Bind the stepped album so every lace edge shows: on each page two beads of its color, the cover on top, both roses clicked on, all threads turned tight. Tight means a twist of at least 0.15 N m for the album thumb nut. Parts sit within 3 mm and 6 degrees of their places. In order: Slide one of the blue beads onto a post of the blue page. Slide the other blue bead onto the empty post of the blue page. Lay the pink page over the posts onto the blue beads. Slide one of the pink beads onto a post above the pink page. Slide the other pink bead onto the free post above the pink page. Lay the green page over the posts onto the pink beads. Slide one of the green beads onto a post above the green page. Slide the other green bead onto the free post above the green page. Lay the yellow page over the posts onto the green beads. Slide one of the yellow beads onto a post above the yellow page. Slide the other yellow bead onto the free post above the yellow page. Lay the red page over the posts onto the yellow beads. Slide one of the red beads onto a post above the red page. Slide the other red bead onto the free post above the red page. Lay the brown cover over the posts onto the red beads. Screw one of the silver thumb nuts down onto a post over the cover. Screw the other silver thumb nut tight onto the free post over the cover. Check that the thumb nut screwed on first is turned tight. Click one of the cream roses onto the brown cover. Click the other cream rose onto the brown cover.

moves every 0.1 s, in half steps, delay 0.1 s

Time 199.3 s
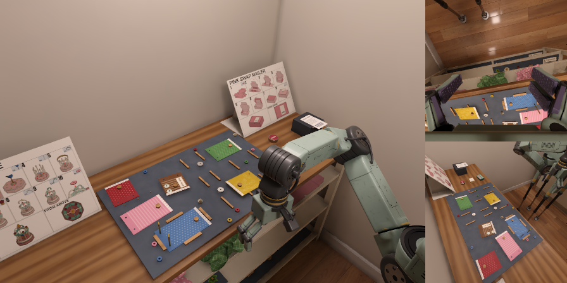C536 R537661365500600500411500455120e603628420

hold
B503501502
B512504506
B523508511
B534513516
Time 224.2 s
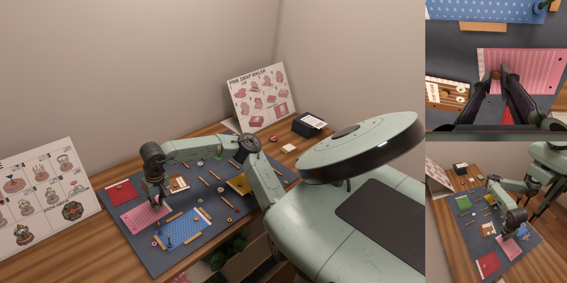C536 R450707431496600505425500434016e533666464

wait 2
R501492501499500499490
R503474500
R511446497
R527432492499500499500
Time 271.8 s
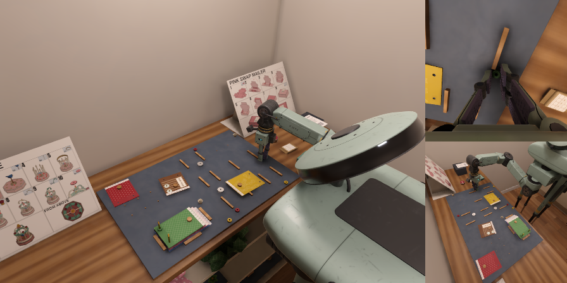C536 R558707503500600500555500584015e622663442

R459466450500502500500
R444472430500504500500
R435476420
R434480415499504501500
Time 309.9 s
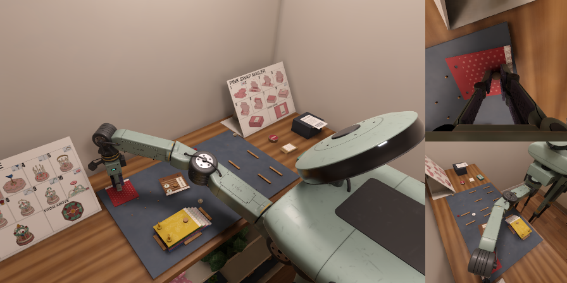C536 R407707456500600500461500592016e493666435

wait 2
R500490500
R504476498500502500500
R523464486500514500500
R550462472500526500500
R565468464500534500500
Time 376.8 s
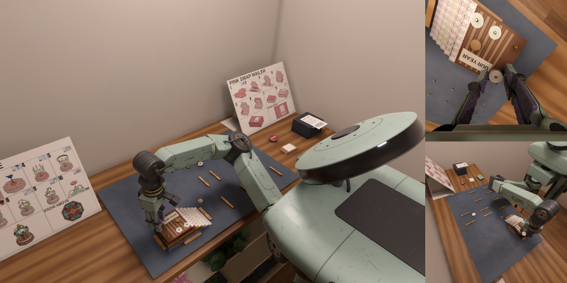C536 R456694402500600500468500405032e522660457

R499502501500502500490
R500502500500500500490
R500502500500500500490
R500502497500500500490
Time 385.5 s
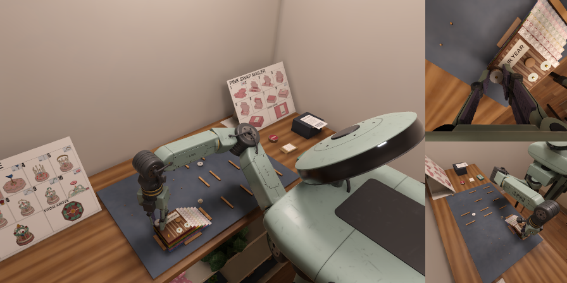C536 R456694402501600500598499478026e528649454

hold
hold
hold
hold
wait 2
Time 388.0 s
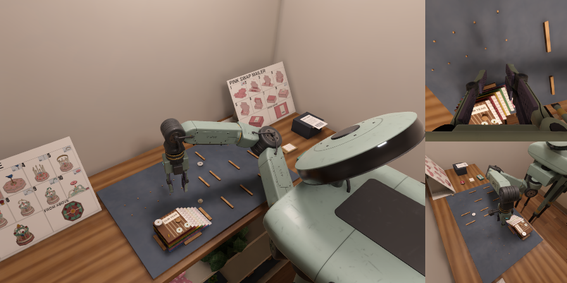C536 R470692442500600500594500534037e552660466

R529512581501462501500e545500501
R529514581501462501500e544500499
R528514582503462500500
R530514586501462499500e531506501
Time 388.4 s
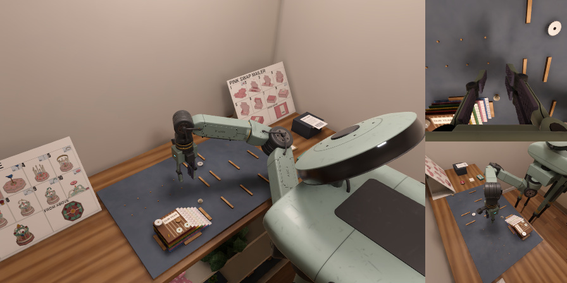C536 R476695460500600499580501560037e563660466

R531516588500462500500e531498499
R531514591501464501500e527506500
R533516592501466501500
R526514578501472499500
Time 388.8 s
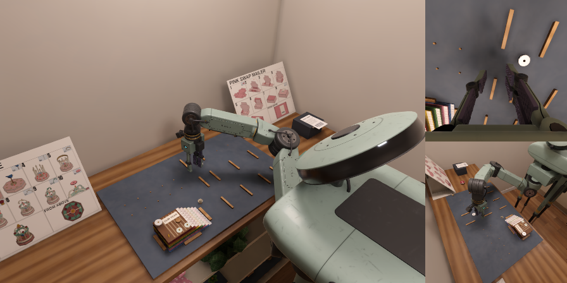C536 R483699479500600500561501580037e569662467

R520510559501478499500e506502500
R510504531e506494497
R505500510501496501500
R500500500
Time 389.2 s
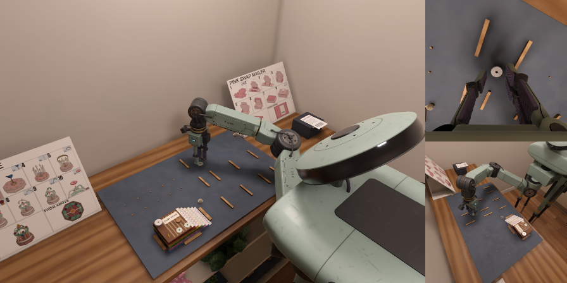C536 R487701492500600499547501588037e571663467

hold
hold
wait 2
R499500499
hold
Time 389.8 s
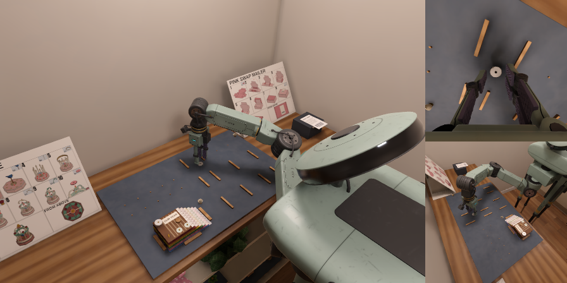C536 R487701492499600500547500588037e571663467

hold
hold
R501514499
R504528496500502500500
R504530498
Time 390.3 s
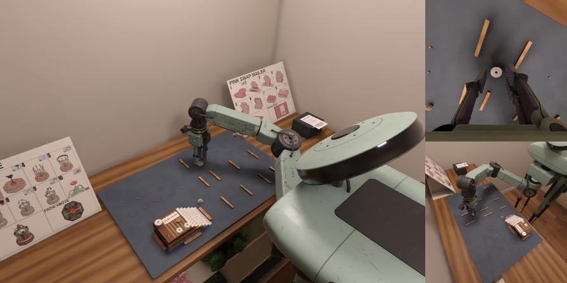C536 R487702492499600500547500588037e571664467

R503522500
R500512500
R500506500
R500504500
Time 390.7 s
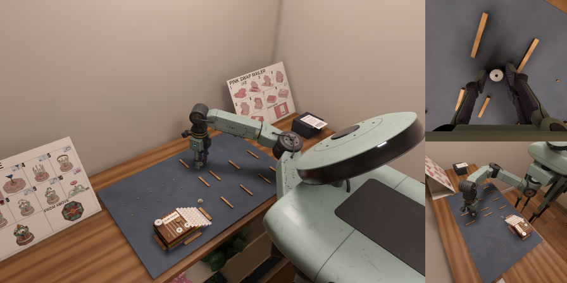C536 R488707492499600500547500588037e573666468

hold
hold
R500500500500500500485
hold
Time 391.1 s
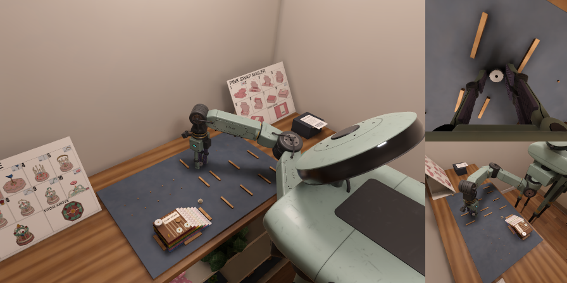C536 R488707492499600500547500588037e573666468

hold
hold
R500500500500500500495
hold
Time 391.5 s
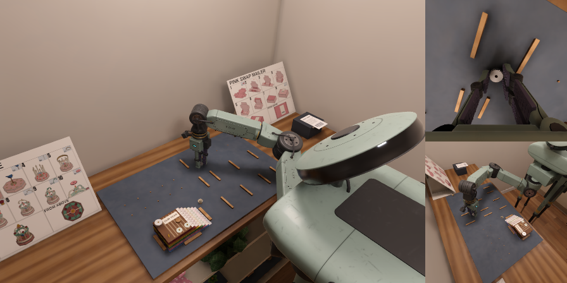C536 R488707492499600500547500588025e573666468

hold
hold
R500488500
R500476497500498500500
R496470480501484499500
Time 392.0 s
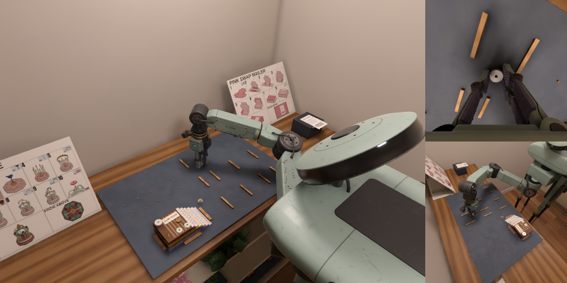C536 R488707492499600500547500588024e573666468

R490472464501470499500
R488478454500462500500
R488484454499462499500
R489486455499462499500
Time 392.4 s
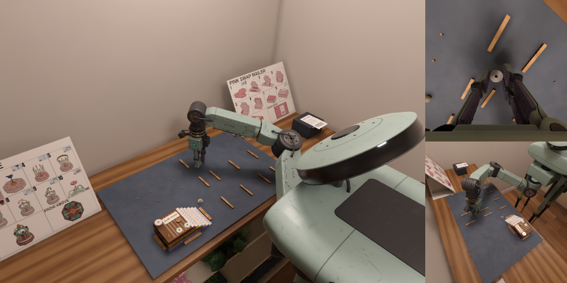C536 R486701485500600501530499595024e572663467

R488486454499462499500
R489488455500464500500e494492497
R490490458500462500500e500474492
R491490459499462501500e497476492
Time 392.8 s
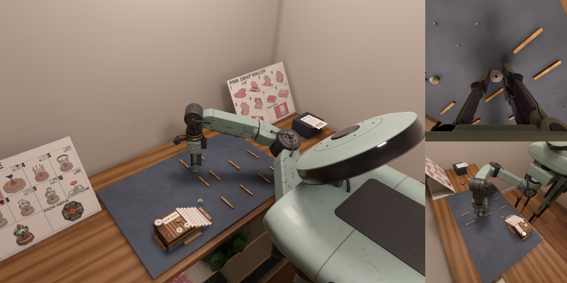C536 R484698475500600501501499600024e570662467

R490490458497462500500
R490490461500464500500
R490490461500464500500
R490490461500464500500
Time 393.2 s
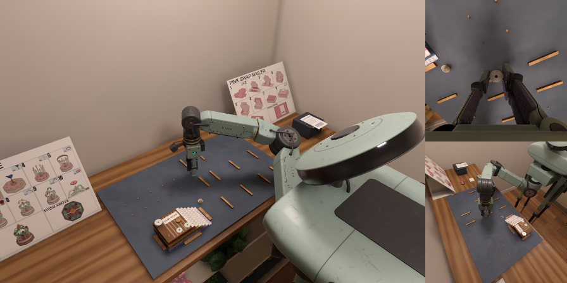C536 R481696466500600500473500596024e568659466

R490492461499462499500
R491490462499462499500
R491490462500462500500
R491492462500464500500
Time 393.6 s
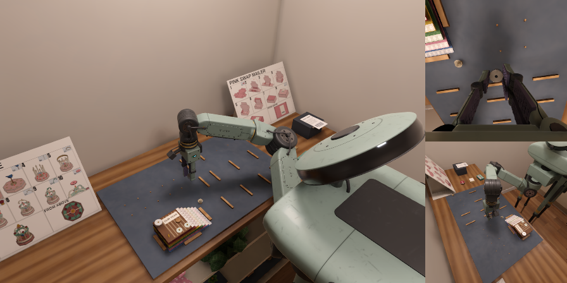C536 R479693456500600500444500583024e564660466

R491492462500464500500
R491492462499462499500e490480493
R491492462499462499500e492474490
R491490462499462501500e486486495
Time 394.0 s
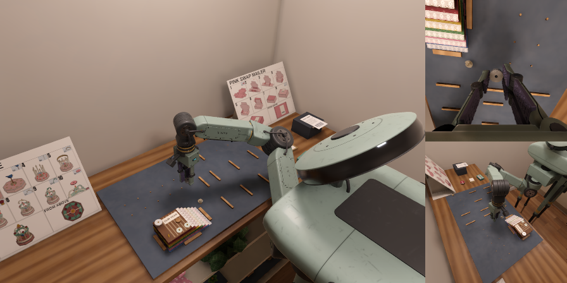C536 R477692448501600500423500563024e561657465

R490492464499464501500
R490492464500462500500
R491492462500462500500
R491494462500462500500
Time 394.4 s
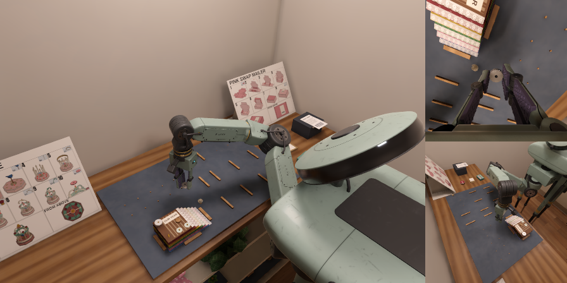C536 R475690440500600500408500539024e556657465

R490494464500464500500
R491494462500464500500
R491494462500462500500
R491496462499462499500
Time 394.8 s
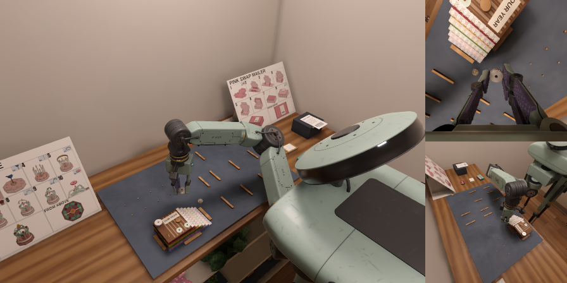C536 R473689433500600500401500515024e552658465

R491496462499464499500e478488491
R490496461500464500500e488472486
R491494459500462500500
R490496461500462500500
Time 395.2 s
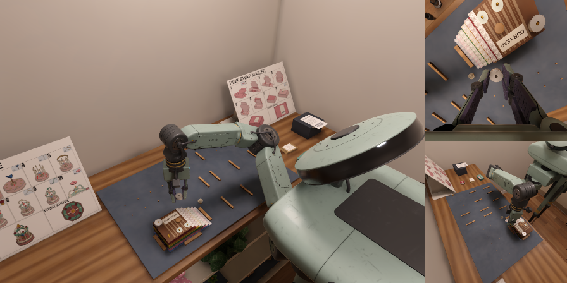C536 R472688424500600500401500487024e547656463

R490498461499462501500
R490498458499464501500
R490500458500464500500
R490502458500464500500
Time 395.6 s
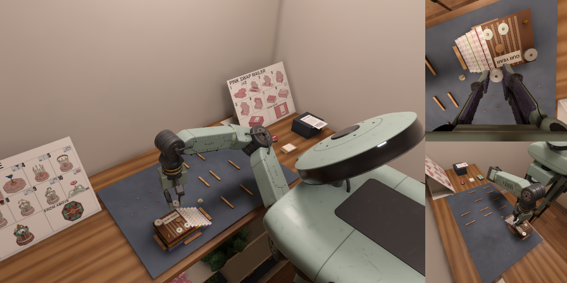C536 R469687414500600500410500456024e538657462

R489500455500462500500
R489500455500462500500
R489500455500462500500
R488500454500464500500
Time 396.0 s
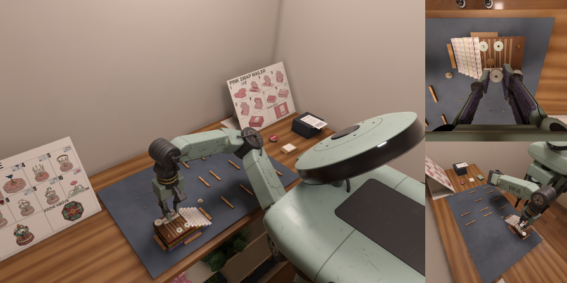C536 R467687404500600500427500432024e529658459

R488498451500464500500
R488500451500464500500
R488500454499468501500
R493500472499480501500
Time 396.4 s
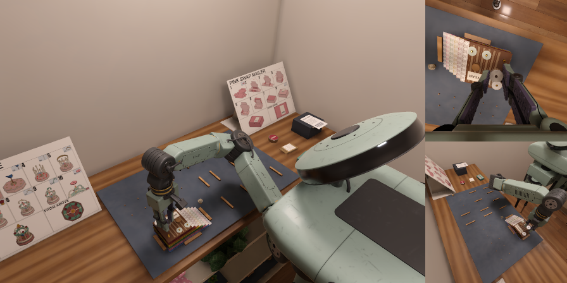C536 R464687394500600500448500415024e520658455

R498500490
hold
hold
R511508494
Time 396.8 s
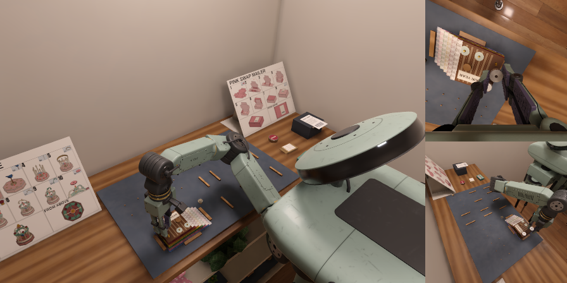C536 R464687391499600500453500412024e519659455

R521516489
R515516492
R506514500500500497500
R500512500
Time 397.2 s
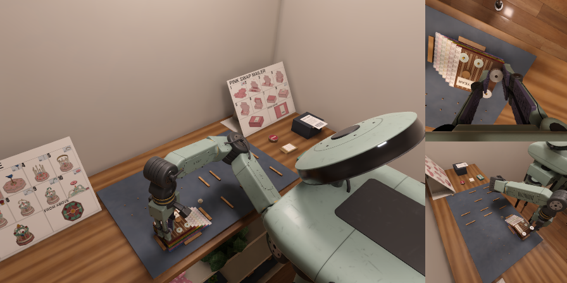C536 R466690390499600500453500412024e520660456

R500510500
R500508500
R500510500
R500510500
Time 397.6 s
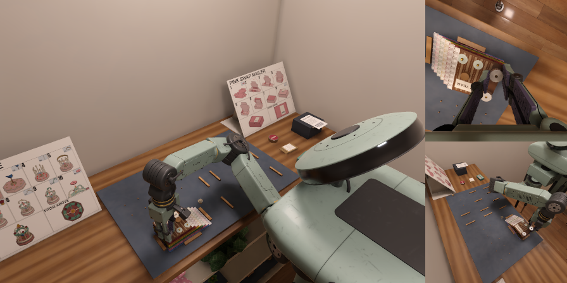C536 R466692390500600500453500412024e520661456

R500506500
hold
hold
R500504500500544500500
R500504500500590500500
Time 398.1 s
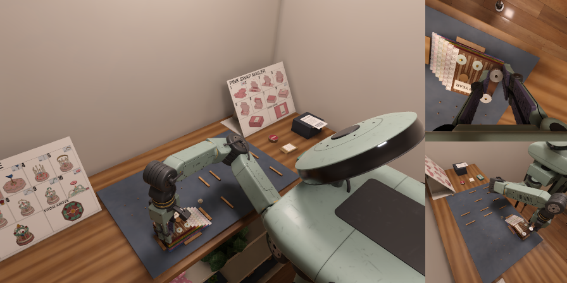C536 R466693390500600500449500414024e520661456

R500504500500608500500e536444493
R500504500500608500500e534448490
R500504500500608500500e518474495
R500504500500610500500e501502501
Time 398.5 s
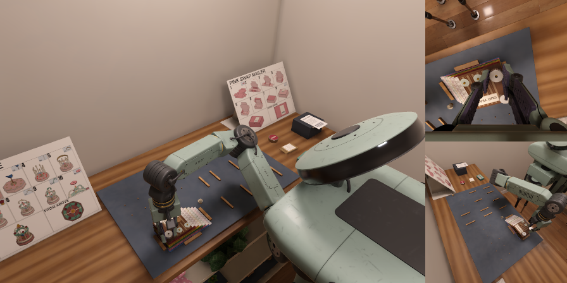C536 R467693390500600500403500474024e526651455

R500504500500610500500e500500500
R500504500500608500500e503498500
R499504501500608500500e497506503
R499504501500610500500e500500500
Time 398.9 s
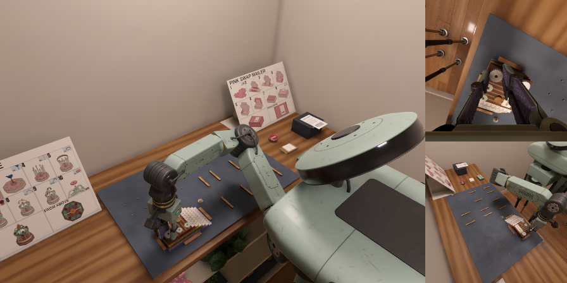C536 R466693390500600500415500553024e527650455

R500504500500608500500e503496500
R500504500500608500500e499506501
R501504501500608500500e500500500
R501504501500610500500e501498499
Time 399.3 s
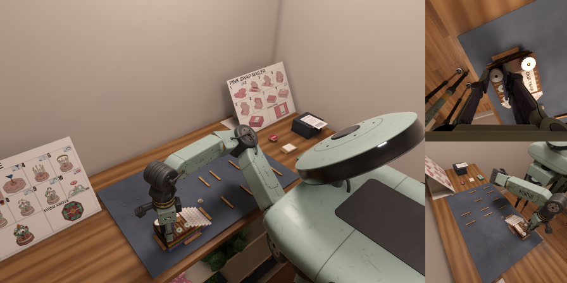C536 R466693390500600500488500599024e527650455

R501504501500610500500e496506502
R501504501500610500500e500500500
R501504501499608499500e501496499
R501504501499610499500e499506501
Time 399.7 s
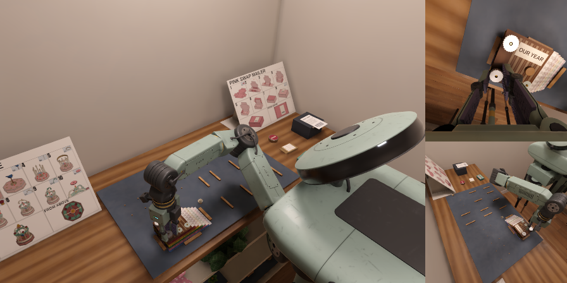C536 R466693390499600500556500583024e526650455

R501504501500608500500e500500500
R500504500500608500500e501496499
R500504500500610500500e501498499
R501504501499600499500e504496498
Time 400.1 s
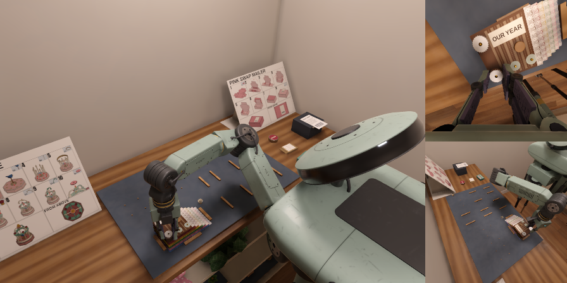C536 R466693390500600500599500517024e527650455

R501504501499564499500
hold
hold
hold
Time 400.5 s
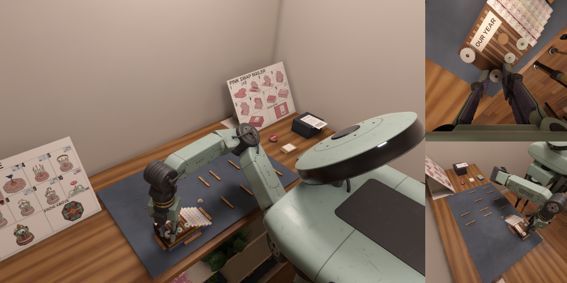C536 R466693390500600500598500479024e528649454

R500500500500500500500
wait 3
R500500500500500500510
R500500500500500500507
hold
hold
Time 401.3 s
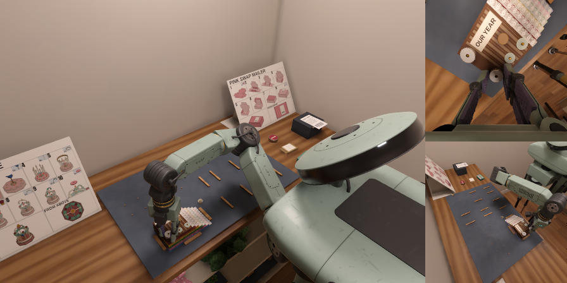C536 R466693390500600500598500479031e528648454

R500502500500484500500
R500502500500446500500
R500502500500412500500
R500502500501398499500e466554510
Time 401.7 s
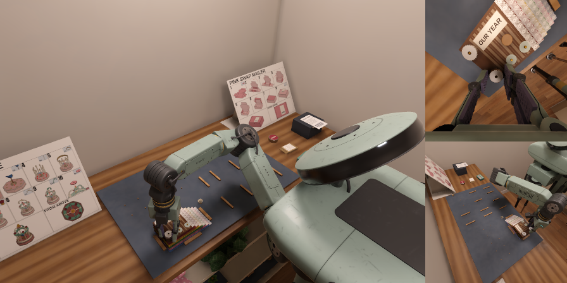C536 R466693390500600500600500496031e526651455

R500502500503394500500
R500500500500398500500e486522503
R501500499500398500500e501498501
R500500500500396500500e500500500
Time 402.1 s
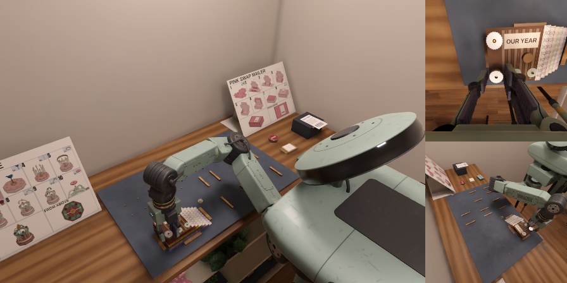C536 R466694390500600500574500567031e521660456

R500502500500396500500e503498500
R500500500500396500500e500502500
R500498500500398500500e500500500
R500500500500398500500e500498500
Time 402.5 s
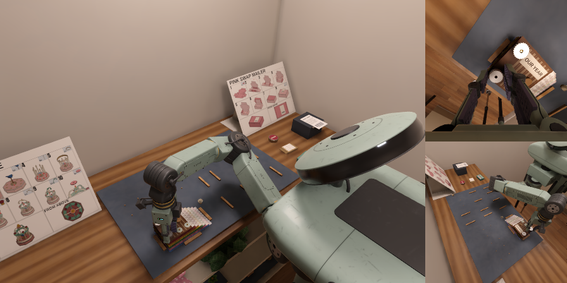C536 R466694390500600500495500600031e521660456

R500500500500398500500e503496500
R500500500500396500500e501496499
R500500500500396500500e503496500
R500500500500398500500e500500500
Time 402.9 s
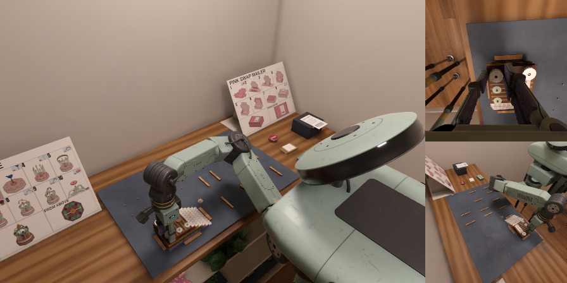C536 R466694390500600500433500575031e521659456

R501502501500396500500e503498500
R500500500500398500500e499504501
R500500500500398500500e499500499
R500500500500396500500e501496499
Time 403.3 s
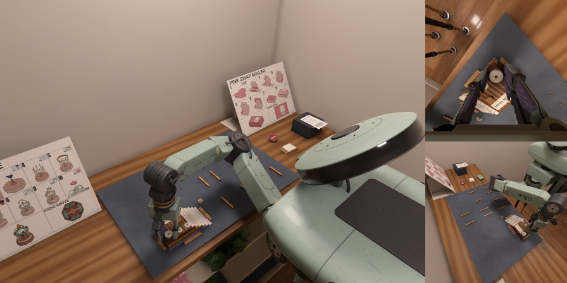C536 R467694390500600500400500507031e521659456

R500500500501396501500e497504500
R500500500501396501500e500500500
R500500500500398500500e500500500
R500500500500396500500e500500500
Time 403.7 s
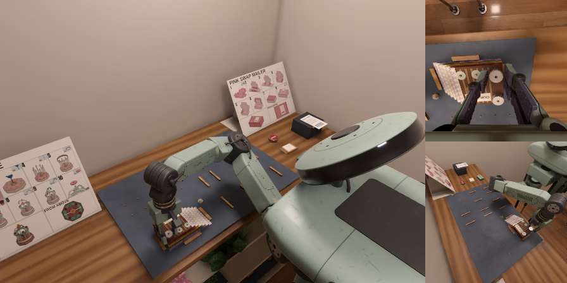C536 R466694390500600500425500434031e521659456

R500500500500396500500e500500500
R500500500501398499500e497502500
R500500500501396499500e500498500
R500500500500396500500e494510500
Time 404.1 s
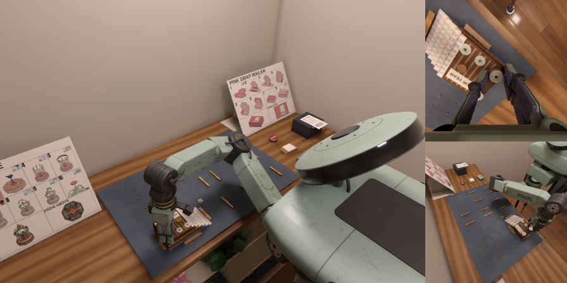C536 R467694390500600500492500400031e521660456

R500500500500412500500
R500500500500450500500
hold
R500500500
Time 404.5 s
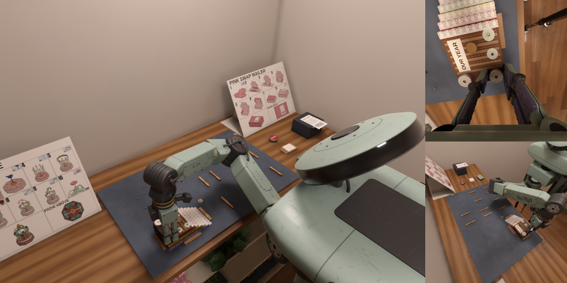C536 R466694390500600500550500413031e519663457

hold
R500500500500500500490
hold
hold
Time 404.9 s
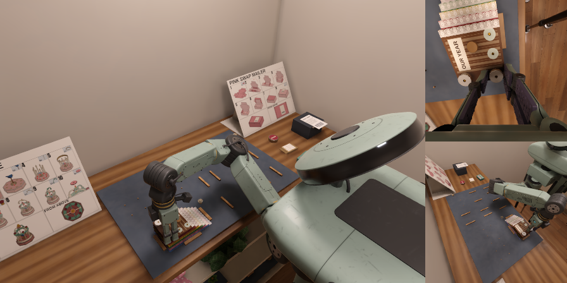C536 R466694390500600500550500414028e519663457

hold
R500500500500518500500
R500500500500556500495
R500500500500588500500e528452496
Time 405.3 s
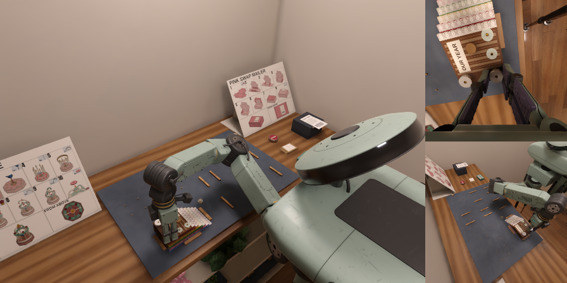C536 R466694390500600500533500406024e520661456

R500500500500602500500
R500500500500602500500
R500500500500602500500e517474494
R500500500500602500500e510486495
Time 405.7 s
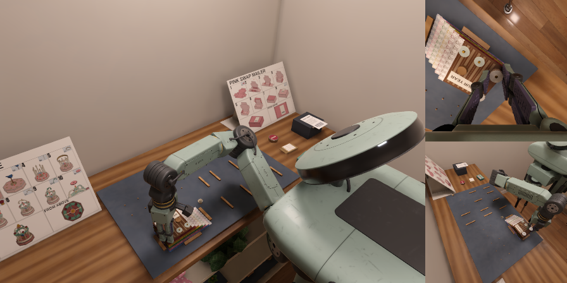C536 R467694390500600500466500406024e526652455

R500500500500602500500e503494497
R500500500500604500500e496506502
R500500500500602500500e497502500
R500500500500606500500e500498500
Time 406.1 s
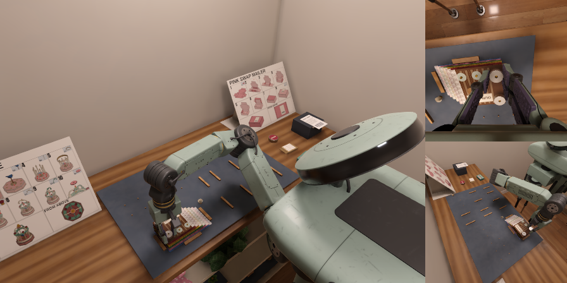C536 R467694390500600500410500456024e526651455

R500500500500604500500e496506502
R500500500500602500500e499502499
R500500500500604500500e501498499
R500500500500604500500e500498500
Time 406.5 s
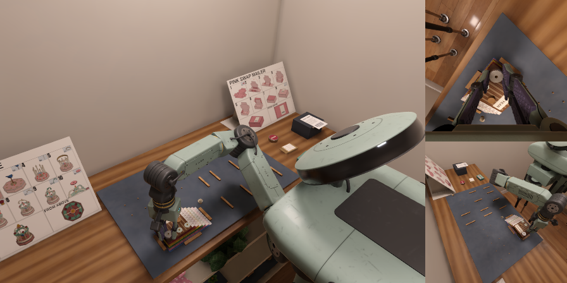C536 R466694390500600500405500532024e526651455

R500500500500602500500e500500500
R500500500500604500500e499502501
R500500500500604500500e499502501
R500500500500602500500e504494498
